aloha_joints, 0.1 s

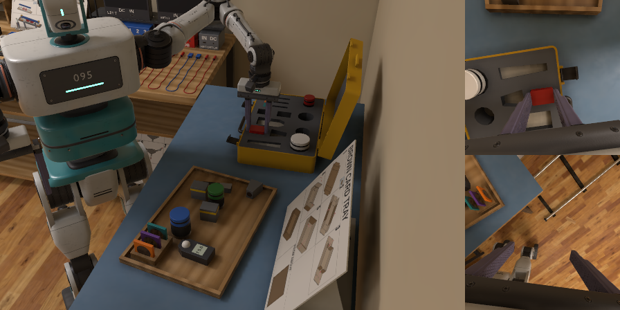R joints 118 57 -97 118 -69 97 -118, 372 -237 219, 0 0 -100, 0 -100 0, 128. L joints 73 122 -83 127 93 -79 -37, 207 507 76, 0 0 -100, -68 -74 0, 49. Torso joints 373. Base. Camera 1299 -187 934, -70 38 -60, 48 88 0
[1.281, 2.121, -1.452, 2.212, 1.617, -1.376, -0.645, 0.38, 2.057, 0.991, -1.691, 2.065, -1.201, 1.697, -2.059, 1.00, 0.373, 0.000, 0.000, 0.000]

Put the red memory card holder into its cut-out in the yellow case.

[1.281, 2.121, -1.447, 2.210, 1.620, -1.381, -0.647, 0.46, 2.057, 0.991, -1.691, 2.065, -1.200, 1.697, -2.059, 1.00, 0.373, 0.000, 0.000, 0.000]
